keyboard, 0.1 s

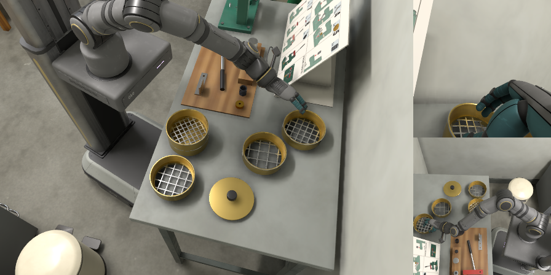R 258 798 583, 57 82 -4, 43 -34 -84, 35, tips 13 16 105, 17 63 105, 4 63 105. Base. Camera 882, -1 86 51, 100 2 0

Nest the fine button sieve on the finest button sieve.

> a2 f10 w1 l1 x3 thumb 0 3 0 index 0 -2 0 middle 0 -3 0
